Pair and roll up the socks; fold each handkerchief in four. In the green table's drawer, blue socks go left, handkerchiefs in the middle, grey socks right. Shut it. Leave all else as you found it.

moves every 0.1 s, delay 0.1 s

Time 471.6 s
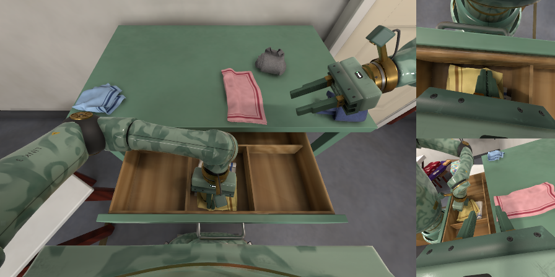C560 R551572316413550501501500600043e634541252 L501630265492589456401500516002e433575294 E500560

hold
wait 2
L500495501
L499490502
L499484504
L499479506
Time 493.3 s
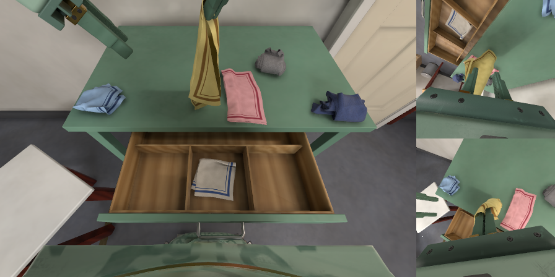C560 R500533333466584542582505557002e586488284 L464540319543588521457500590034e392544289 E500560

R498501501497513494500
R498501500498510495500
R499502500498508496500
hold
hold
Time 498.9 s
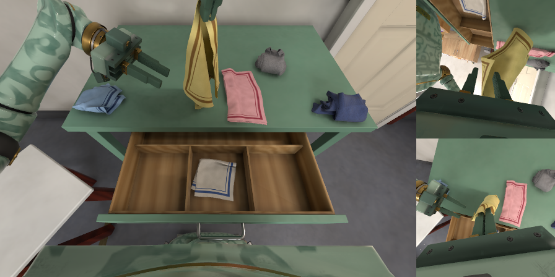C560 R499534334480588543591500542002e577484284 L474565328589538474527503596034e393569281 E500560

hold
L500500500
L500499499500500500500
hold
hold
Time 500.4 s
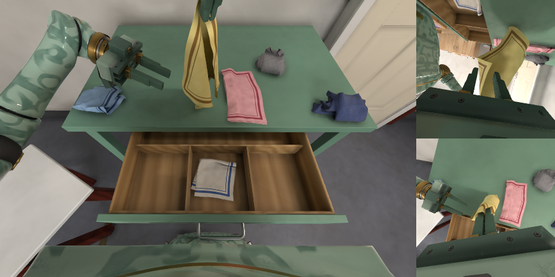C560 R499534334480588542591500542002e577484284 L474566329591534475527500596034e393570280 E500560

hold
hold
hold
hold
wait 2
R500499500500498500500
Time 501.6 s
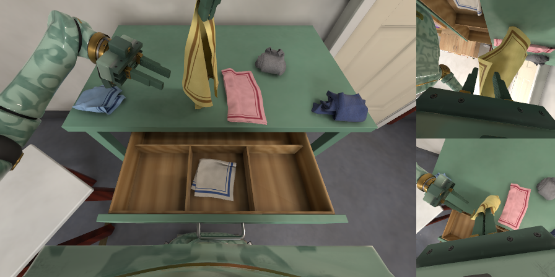C560 R498534335473588538581500559002e580487286 L474566329591534475527500596034e393570280 E500560

R497500502500485501500
R497499502500485501500
R498499502500486500500
R498499502501485500500
R498500502500485500500
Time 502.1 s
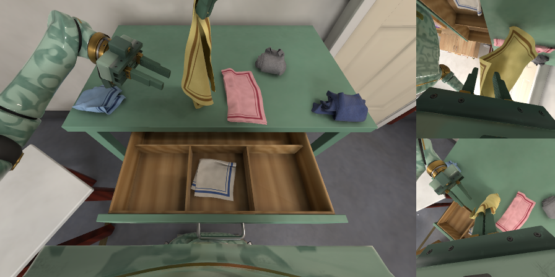C560 R497534336463588529561500579002e582492288 L474566329591534475527500596034e393570280 E500560

R499500502500485500500
R498500502500485500500
R498499502500485501500
R498499501500486500500
R499499501500486500500
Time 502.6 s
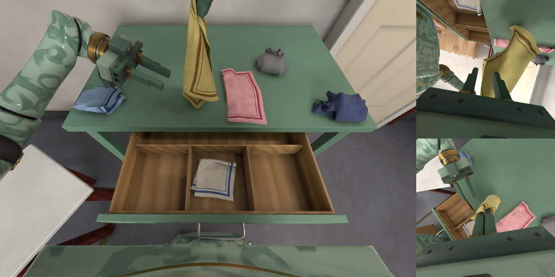C560 R496534338456588518537500593002e582496291 L474566329591534475527500596034e393570280 E500560

R498499502500485500500
R498499502500485500500
R499500502500486500500
R499500501500485500500
R499499501500485500500
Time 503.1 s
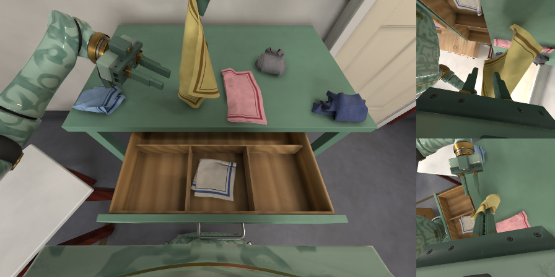C560 R495534339453588505511500599002e578500294 L474566329591534475527500596034e393570280 E500560

R499499502500486500500
R499500501500488500500
R500500500500491500500
R500499500
hold
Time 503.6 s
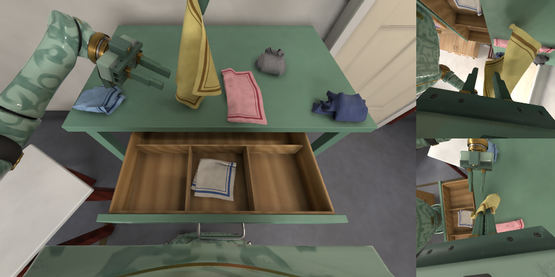C560 R495534340453588496492500600002e575501296 L474566329591534475527500596034e393570280 E500560

hold
hold
hold
hold
hold
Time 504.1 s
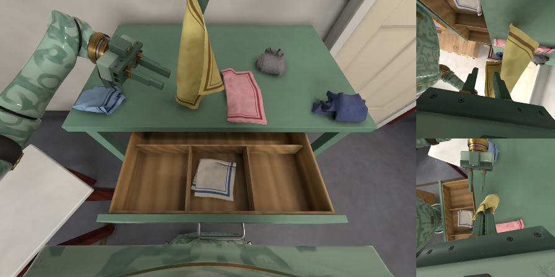C560 R494534340453588496492500600002e575501296 L474566329591534475527500596034e393570280 E500560

hold
hold
hold
hold
hold
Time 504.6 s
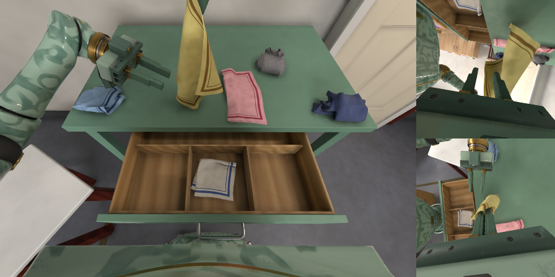C560 R494534340453588496492500600002e575501296 L474566329591534475527500596034e393570280 E500560

hold
hold
hold
hold
hold
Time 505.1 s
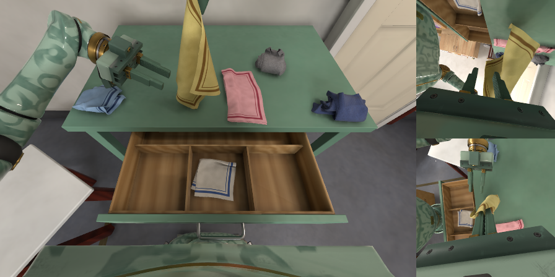C560 R494534340453588496492500600002e575501296 L474566329591534475527500596034e393570280 E500560

hold
hold
hold
hold
hold
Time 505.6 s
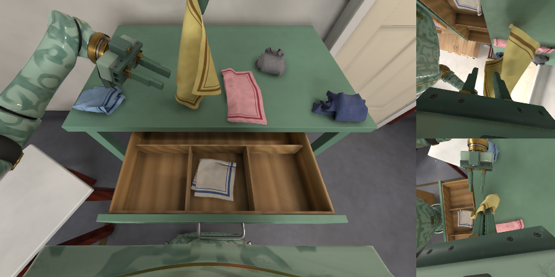C560 R494534340453588496492500600002e575501296 L474566329591534475527500596034e393570280 E500560

hold
hold
hold
hold
hold
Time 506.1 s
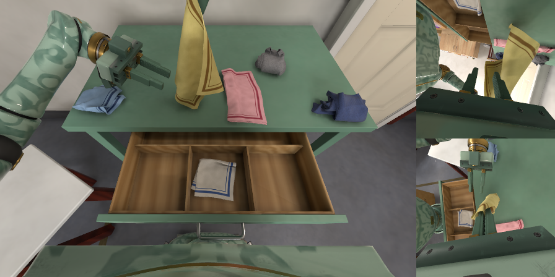C560 R494534340453588496492500600002e575501296 L474566329591534475527500596034e393570280 E500560

hold
hold
L506500497500499500500
L513500495500498500500
L520501493500496500500
L523501492501495500500
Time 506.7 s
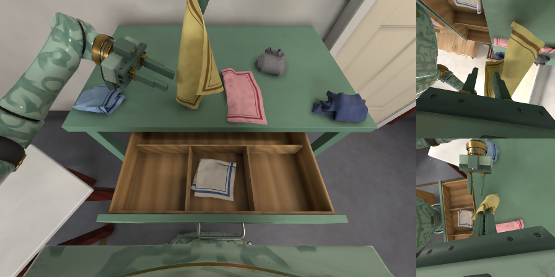C560 R494534340453588496492500600002e575501296 L480567327591534478524500597034e394572280 E500560

L523502493501495500500
L522502494500496500500
L521503495
L519504495
L517505496
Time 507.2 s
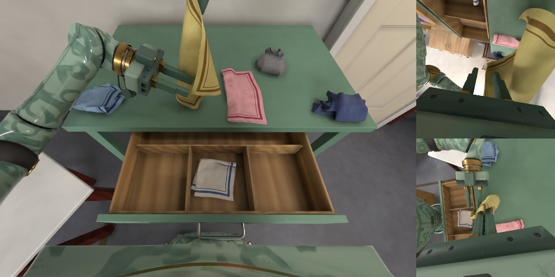C560 R494534340453588496492500600002e575501296 L491569324592534483518500598034e398576280 E500560

L516506496
L513505497
L508504498
L503502499
hold
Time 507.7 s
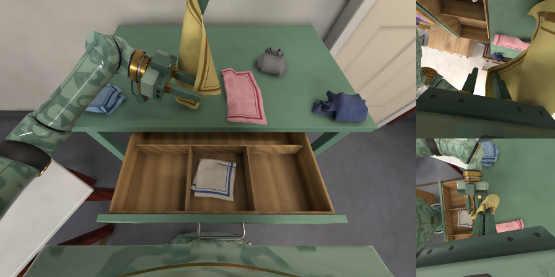C560 R494534340453588496492500600002e575501296 L497571323592534483518500598034e401578281 E500560

hold
hold
hold
hold
hold
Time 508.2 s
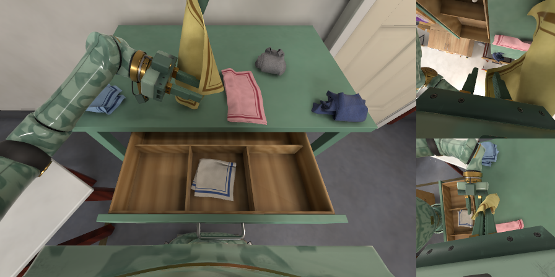C560 R494534340453588496492500600002e575501296 L497571323592534483518500598034e401578281 E500560

hold
hold
L501500499500500500482
L502500499500500500466
hold
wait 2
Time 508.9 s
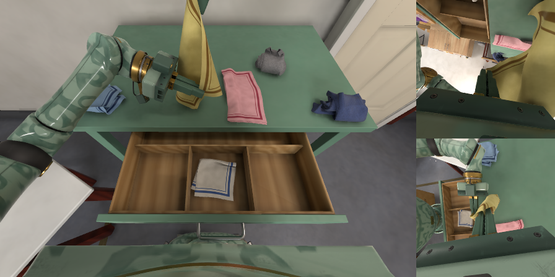C560 R494534340453588496492500600002e575501296 L497572323592534483518500598002e402578281 E500560

hold
hold
R502499498501500499500 L494497500501499502500
R503499497502501497500 L487494501501498505500
R505499496502503496500 L479490501501498509500
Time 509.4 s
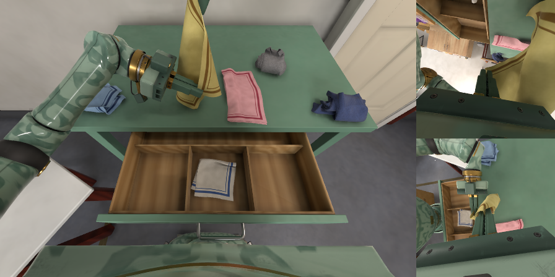C560 R495534339455589498493499600002e575500295 L495570323591538484517500599002e399576280 E500560

R506500495503503495500 L473488502502498512500
R506500495503503495500 L471487502502498513500
R506499494503504494500 L472485502502498513500
R506499494503503494500 L473484502502497513500
R506500494503503494500 L474484502502497513500
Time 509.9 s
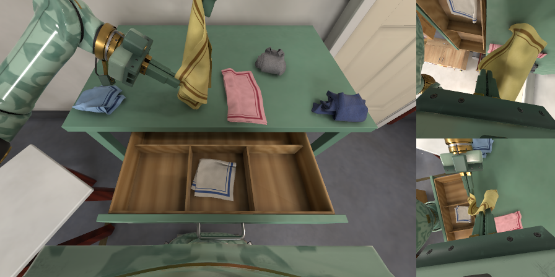C560 R498534337463593504499495600002e577497293 L481564325582556490513500599002e391565281 E500560

R506500494503502494500 L474482503503497514500
R505500493503501494500 L474480503504496515500
R505499493503500494500 L475479503504496515500
R505499492502501493500 L475478503505496515500
R505500493502501493500 L477478503505496515500
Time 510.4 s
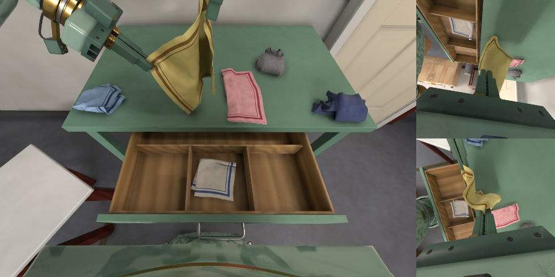C560 R501534334475596511501489599002e576492290 L466553327563578501505495600002e385545282 E500560

R504500493503500494500 L479478503504495515500
R504499493503500495500 L482479502504496515500
R504500493502501495500 L484481501504497515500
R503500493501501495500 L487483501504497515500
R503500494502500495500 L488483501504497516500
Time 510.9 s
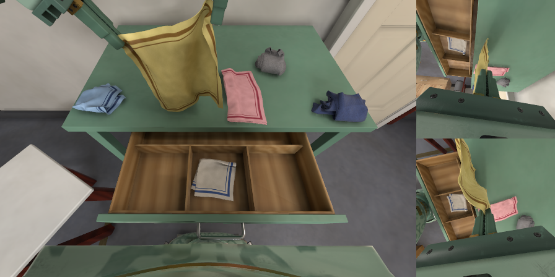C560 R503535330485598514501486599002e575488288 L456542328539591511501488599002e385530284 E500560

R502500494502500496500 L490484499503498516500
R502501493502501497500 L491484499503498515500
R502500494501501497500 L493488499503498512500
R502500496501500498500 L496492499502499509500
L498495499
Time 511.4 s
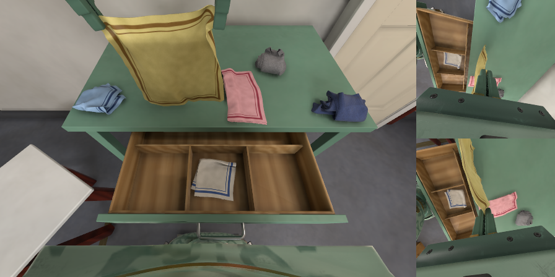C560 R504535328491598517501483599002e574486286 L452535328515597517501483599002e389517285 E500560

hold
L500499500500499500500
hold
hold
L500500499501500500500
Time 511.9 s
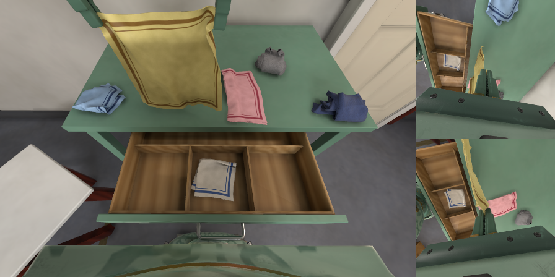C560 R504535328491598517501483598002e574486286 L452535328514598517500483599002e390516285 E500560

hold
hold
hold
R500501495499500499500 L499501495499500501500
R499502491498500498500 L496503491498500501500
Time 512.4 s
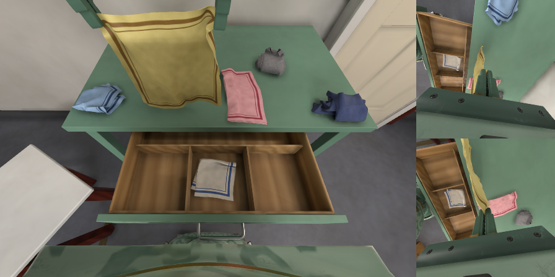C560 R504536327491598517500483599002e574486286 L451535327514598517500483599002e389516284 E500560

R499504488497500498500 L494505488496500502500
R500507488496500498500 L494507487495500502500
R501510492496501498500 L495509492496500502500
R500513496496501499500 L497511496497500501500
R500515500497500500500 L499513500497500501500
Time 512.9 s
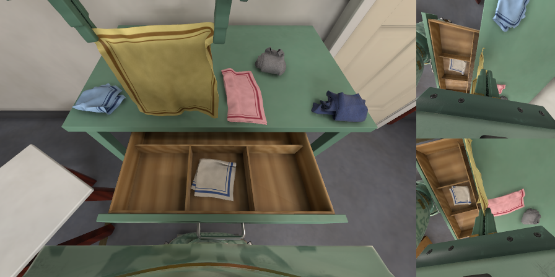C560 R504540323495599511501489599002e573486287 L449539323511599511501489599002e387516283 E500560

R500516503498500500500 L500515503
R501518505498500500500 L500516505498500500500
R500518507e497507506 L500516507498500500500
R500518511499500500500 L500516512
R500517516499500500500 L500517516499499500500
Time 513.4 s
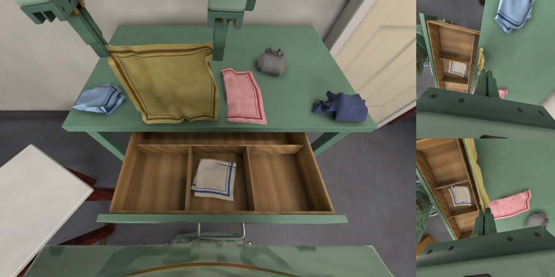C560 R504550326495600507501493600002e572492291 L449549327510599506501494600002e388522285 E500560

R501518521498500500500 L500518521
R501518524 L500519524499500500500
R500519525 L500519525499500500500e512518512
R500519525500500500500 L500519525
R500518525 L500519525
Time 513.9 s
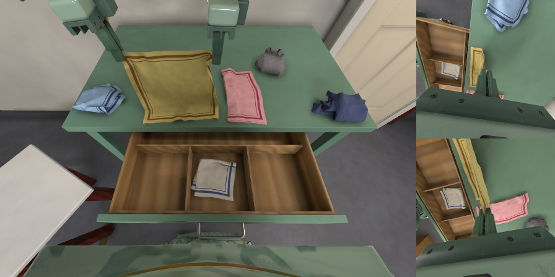C560 R504560339495600504501496600002e567500296 L449559339511599503501497600002e394530291 E500560

R500518525 L500518525
R501520526502500500500 L500519526502500500500
R501521527 L500521527503500500500
R500520527503499501500 L500521527
R500519525 L500520524503500500500
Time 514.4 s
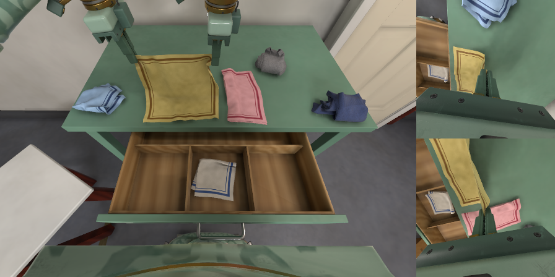C560 R504571353495600505501495600002e560510301 L449570354511599505501495600002e402539296 E500560

R501518520503500500500 L501518519
R500517514503500500500 L500516514503499500500
R500515506506500500500 L500514506506499500500
R500512496508500500500 L500512496509500500500
R500509486510500500500 L499510486511500500500
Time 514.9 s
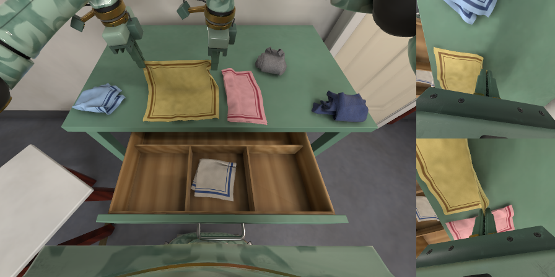C560 R504581359495599514501486599002e559515302 L449579359510599514501486599002e402546295 E500560

R500508478511500500500 L500509479511500500500
R500509475511500500500 L500509476511500500500
R500509475510500501500 L500509476510500500500
R500510477508500501500 L500510477508500500500
R500510478507500500500 L500511479507500500500e486514483
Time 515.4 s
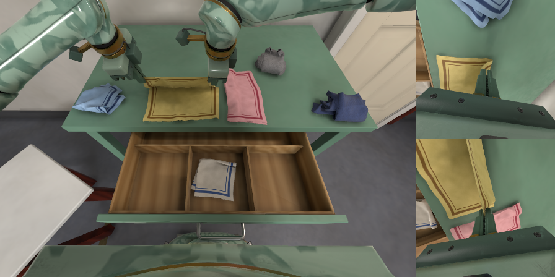C560 R504586348495594533501467595002e569510301 L449585348510594533500467594002e390553285 E500560

R500511479506500500500 L500512480506501500500
R500511480505500500500 L500512480505500499500
R500511480505500500500e500497499 L500512480505500500500
R500511481505500500500e497496499 L500511481505500500500
R500509484505500500500 L500510484505500500500
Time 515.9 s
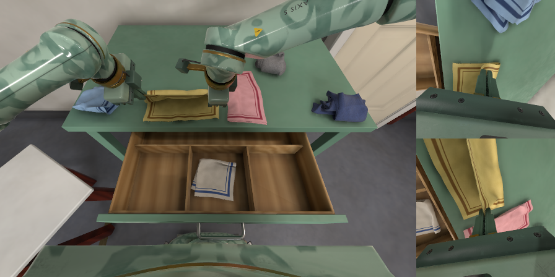C560 R504593337495590542501458591002e569509300 L449592338511590542501458591002e383559276 E500560

R500506488503500500500 L499507489504500500500
R500503493 L500504494
R500501498501500500500
hold
hold
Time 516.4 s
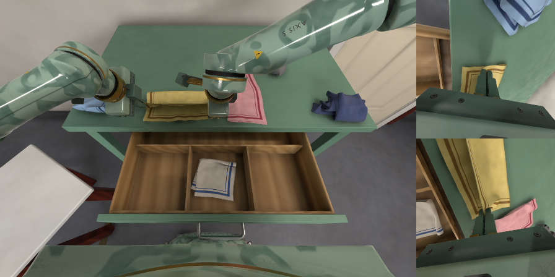C560 R504595334495589545501455589002e569509300 L449594335511589545500455589002e382561273 E500560

R501501498501500500500 L500501497501500500500
R501502496502500500500 L500502494502500500500
R501504494503500500500 L500504491503500500500
R501506493504500500500 L500506489504500500500
R502507492504500500500 L500507487504500500500
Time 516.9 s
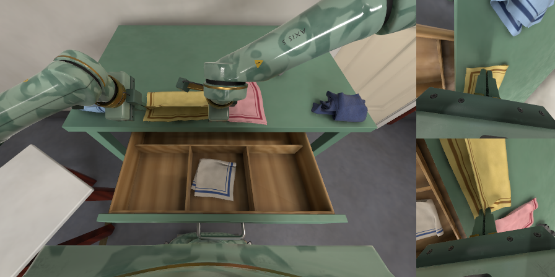C560 R504597332495587549501451587002e568510300 L449597332511587549500451587002e380562271 E500560

R502506492504500500500 L500506488504500500500
R501505493503500500500 L501505490503500500500
R501504495502500500500 L500504493502500500500
L500501496
hold
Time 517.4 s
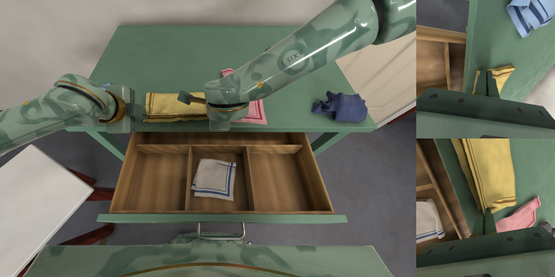C560 R505599330495585553501447585002e567511301 L449599327511584553500447585002e378564267 E500560

R500499499
hold
R500499499500500500512 L500500500500500500512
hold
hold
hold
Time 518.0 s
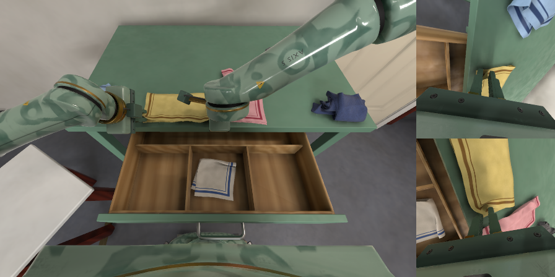C560 R505599330495585553501447585014e567510301 L449599327511584552500447585014e378564267 E500560

L500499499
R500501496499500500500 L500498496499500500500
R500500492498500500500 L500498493
R500499490498500500500 L500498491498500500500
R501498491497500500503 L500498491497500500503
R501495492496500500500 L500495491496500500500
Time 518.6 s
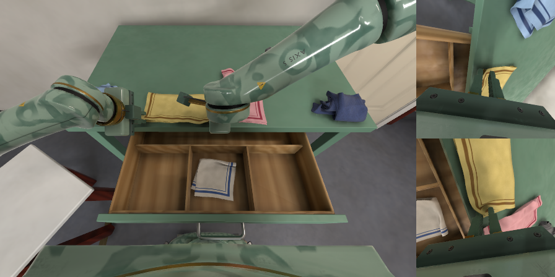C560 R505599326495586551501449586015e567510301 L449599324511586550500449586015e378563267 E500560

R501491492494500500505 L500491491494500500505
R502486492492500500500 L502486493492500500500
R505483493490500500505 L506482495490501498505
R512480497489499501500 L517478499489502496500
R519478501489499502505 L527475504489502494505
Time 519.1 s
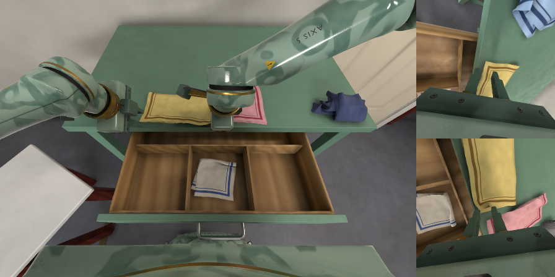C560 R506592323494592538501462592027e575505298 L451592321513592538500462592027e380557273 E500560

R526479503490500502500 L537475507489502493500
R530480504490500502505 L543477509489502493505
R530486504490499502500 L544483509490502493500
R528491505490499502503 L544489508491502493503
R524496505492500502500 L542495507493501495500
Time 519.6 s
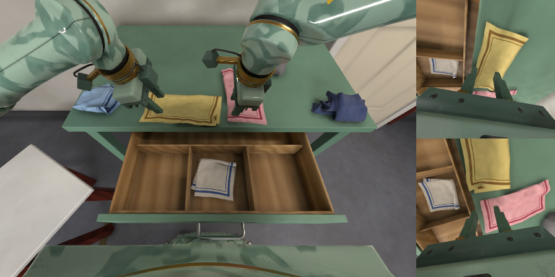C560 R521583325490597520500480598040e592505291 L472581325526595518501481598040e396552290 E500560

R521499504494500502503 L540499506495500496500e533504519
R520501505495500502500 L540500506496500496500e534506517
R520501505495500502503 L541501505495500496506e535505515
R519502505495500502500 L541502505495500497500
R518502504495500503503 L542504504496500497503
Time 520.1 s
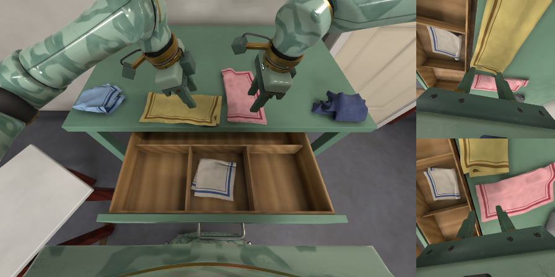C560 R532582327485599509501491600046e602508287 L494580328532594507500492600046e415553299 E500560

R517504504496500503500 L542507504496500497500
R515505504496500502500 L541508504496500496500
R512505504496500501500 L534508503497500497500
R508504503497500501500 L525507502498500498500
L513504500
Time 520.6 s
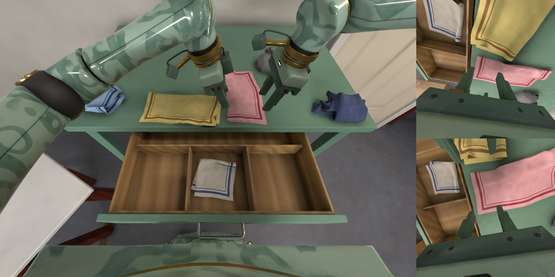C560 R540585330481598501501499600049e606512286 L515584330536593500501500600049e432555302 E500560

R501500499
R500499499 L500499500501500499500
hold
hold
R499508500 L500509500
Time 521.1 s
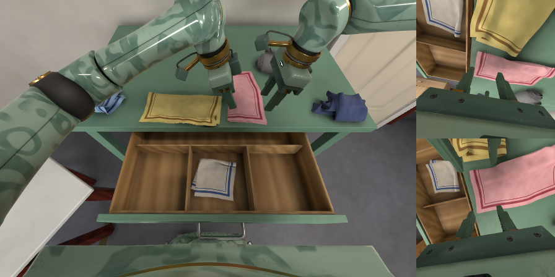C560 R541585330481598500501500600049e606512286 L517585330537593500501500600049e433556302 E500560

R499517500 L500518501
R499525501e496509506 L501525501
R499528500 L501528501e503521493
R499524499 L500525500
R499518499 L500519500
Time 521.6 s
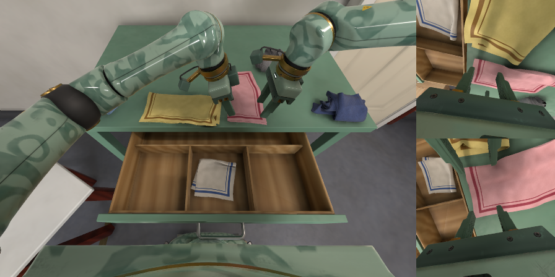C560 R540597330481598500501500600049e605518289 L517596331537593499501500600049e434564300 E500560

R500511499 L500511499
R500506499 L500505499
hold
L500501500
hold
